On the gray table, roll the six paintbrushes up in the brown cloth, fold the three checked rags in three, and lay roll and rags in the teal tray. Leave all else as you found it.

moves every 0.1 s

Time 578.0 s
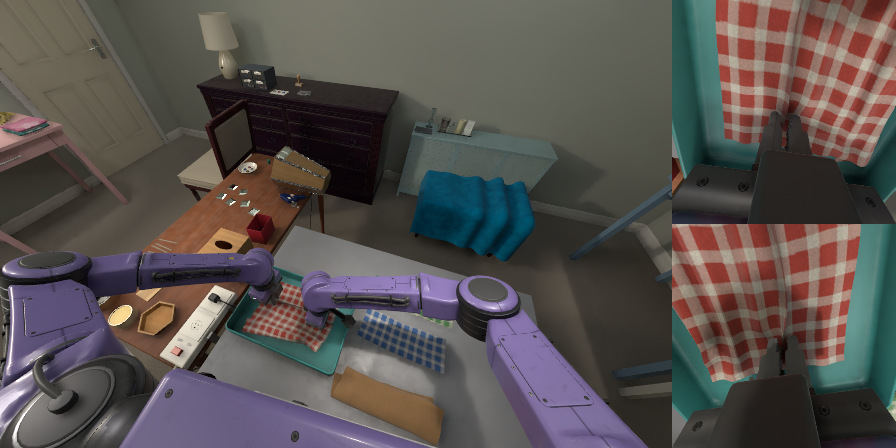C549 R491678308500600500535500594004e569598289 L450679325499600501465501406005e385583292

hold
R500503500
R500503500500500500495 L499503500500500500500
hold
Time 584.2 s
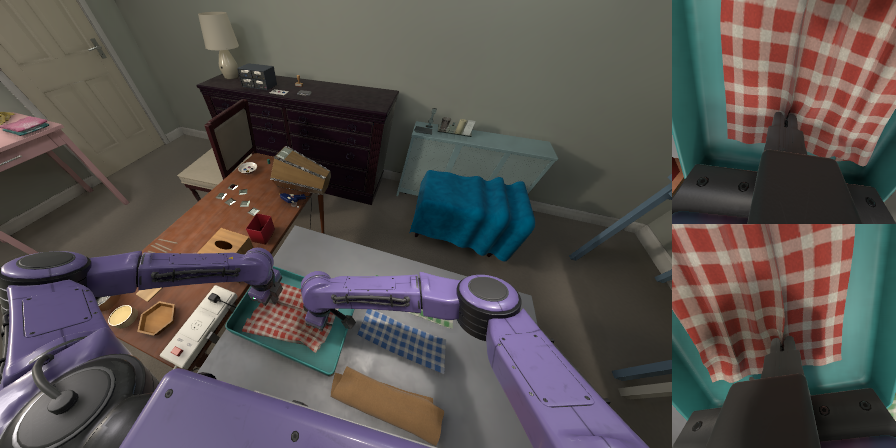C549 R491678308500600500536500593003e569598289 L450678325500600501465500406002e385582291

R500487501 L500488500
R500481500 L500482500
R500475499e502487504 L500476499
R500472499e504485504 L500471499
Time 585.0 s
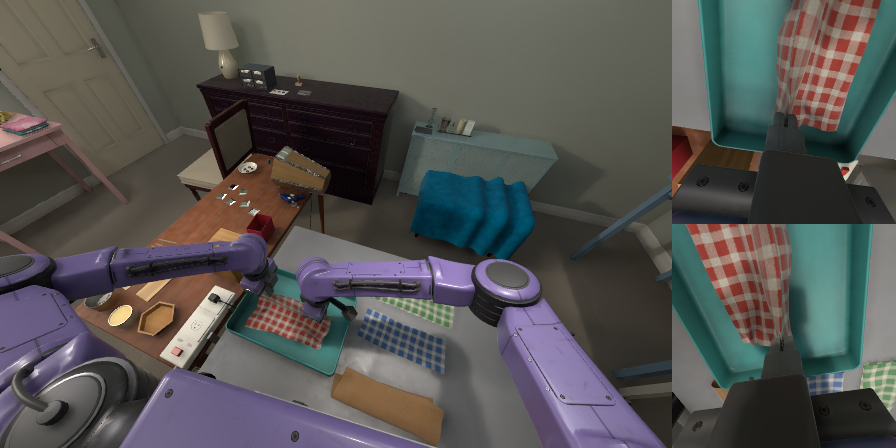C549 R491660307500600501536500593003e572588291 L449661324500600501465501406002e381578286

R499469497e503483503 L499469497
R499469497 L499469497
R499469498 L499469498
R500468499 L499468500
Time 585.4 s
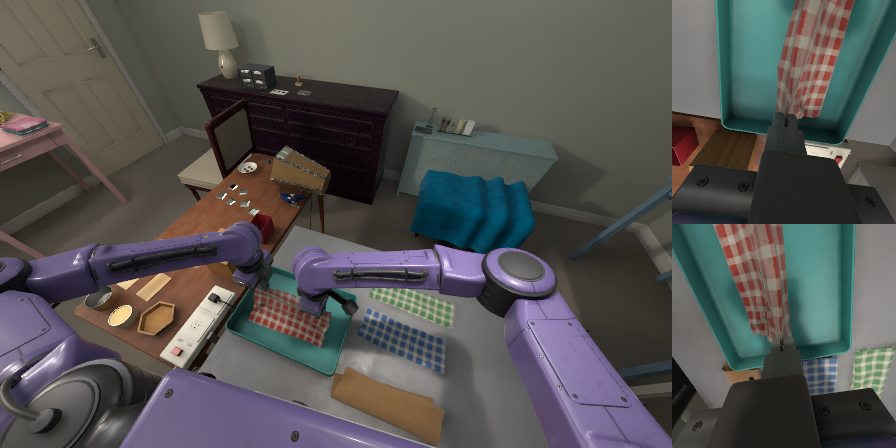C549 R490651307500600501536500593003e572582292 L449651324500600501465501406002e379575283

R500468501e500481502 L501468501
R501468503e502483501 L501468503
R503469505e501484501 L503469505
R504470507e502483501 L503470507
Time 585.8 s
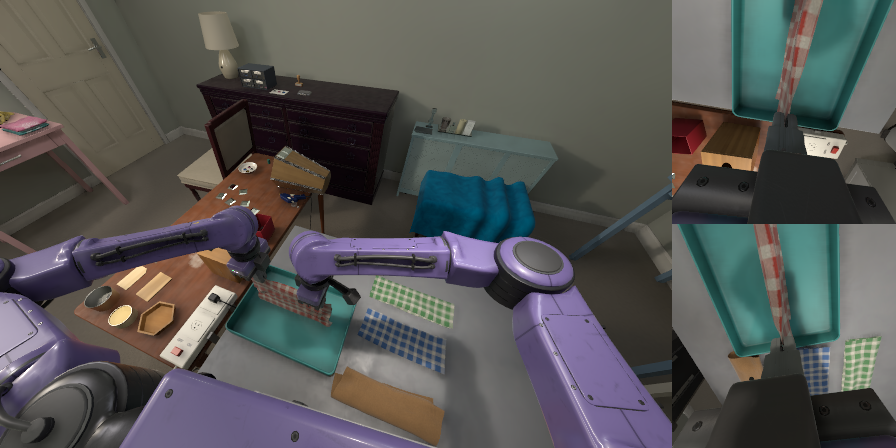C549 R491638308500600501536500593003e573575293 L450638325500600501465501406002e378573282

R504474507e502485500 L504474507e502495503
R503477507e501487500 L503477507e502495503
R502483505 L502483506
R501487504 L502487504
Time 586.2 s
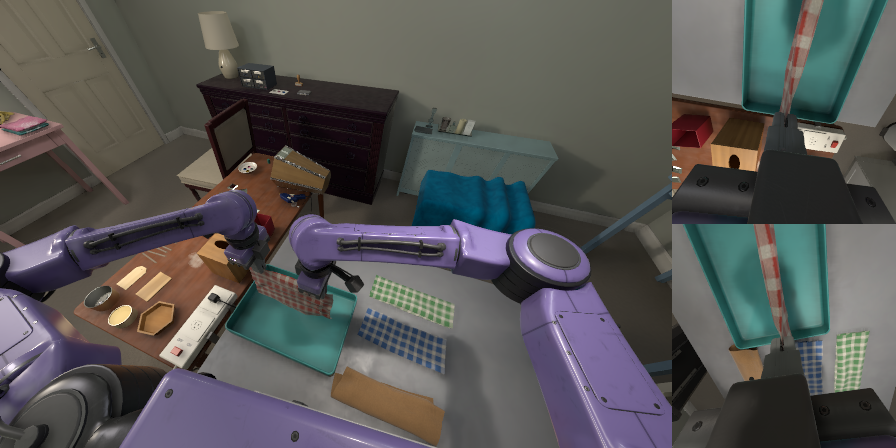C549 R492630310500600500536500593003e574570293 L450630327500600501465500406002e379571283

R501492503
L501497501
hold
hold
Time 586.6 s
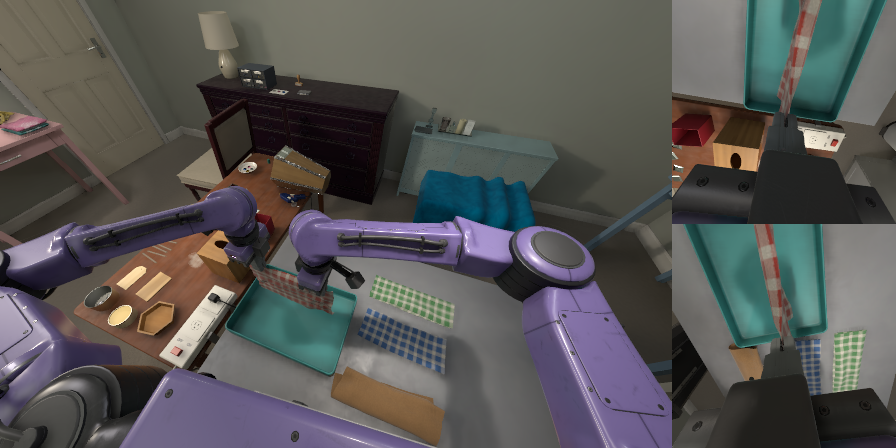C549 R492628310500600500536500593003e574568293 L451629327500600500465500406002e379571284

hold
hold
hold
hold
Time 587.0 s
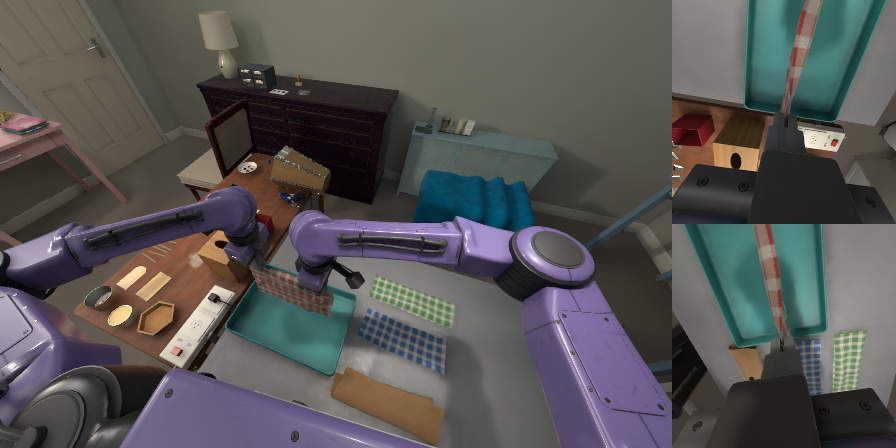C549 R492628310500600500536500593003e574568293 L451629327500600500465500406002e379571284

hold
hold
hold
hold
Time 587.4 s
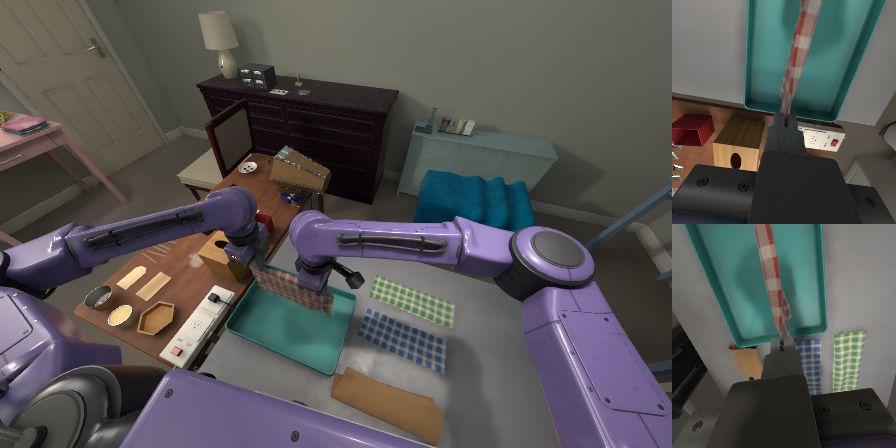C549 R492628310500600500536500593003e574568293 L451629327500600500465500406002e379571284

hold
hold
hold
hold
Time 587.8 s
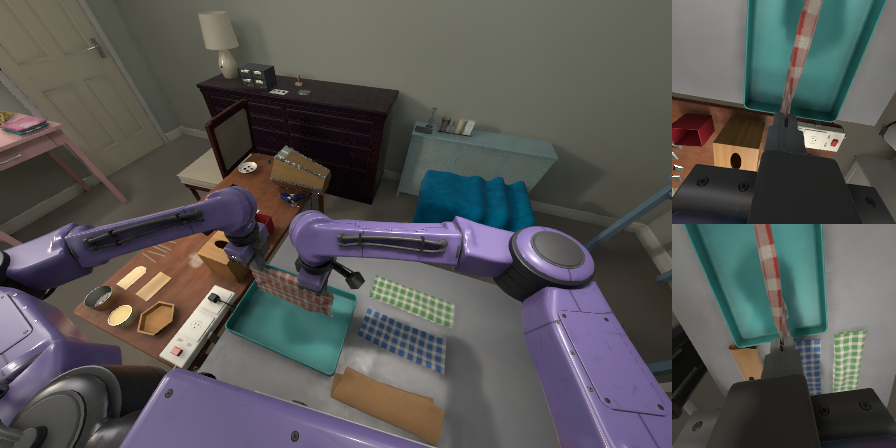C549 R492628310500600500536500593003e574568293 L451629327500600500465500406002e379571284

hold
hold
hold
hold
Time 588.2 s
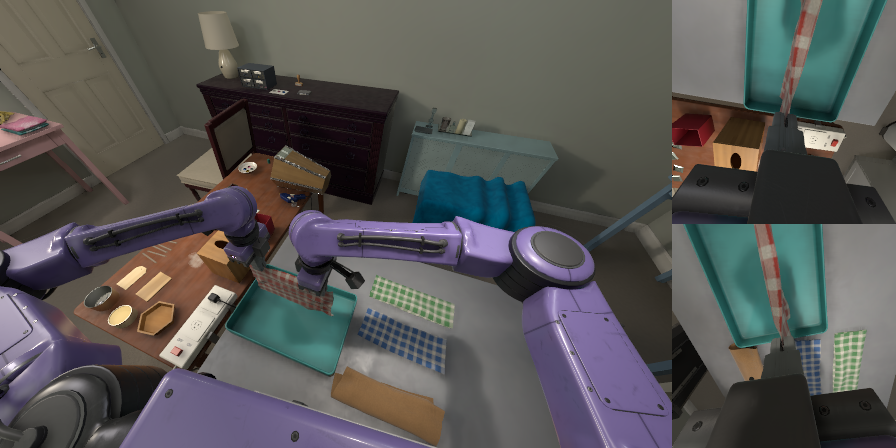C549 R492628310500600500536500593003e574568293 L451629327500600500465500406002e379571284

hold
hold
hold
hold
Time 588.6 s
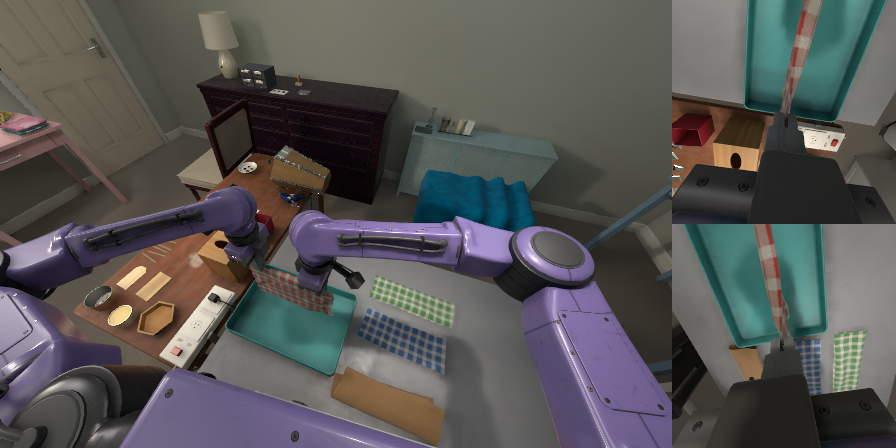C549 R492628310500600500536500593003e574568293 L451629327500600500465500406002e379571284

hold
hold
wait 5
R501500502 L501499502
R502501505 L502500504
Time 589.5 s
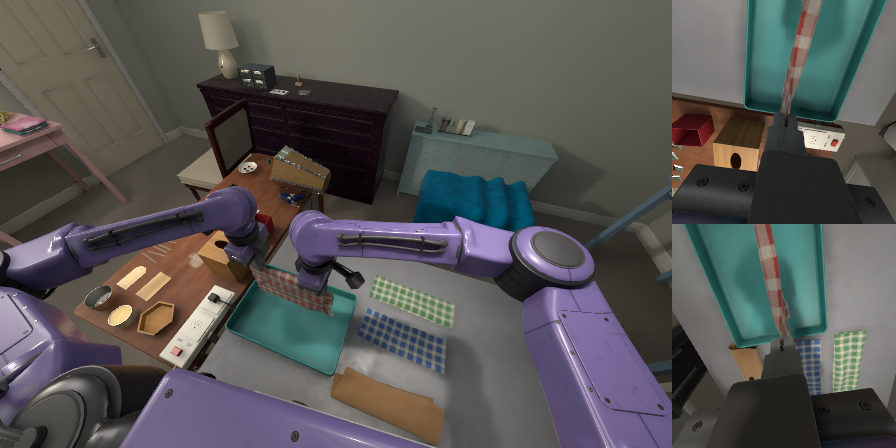C549 R492628311500600500536500593003e574568293 L451629328500600500465500406002e379571284

R504501509 L503500508
R505501512 L504500511
R506501515500499500500 L506500514
R507501518e502506500 L507500517
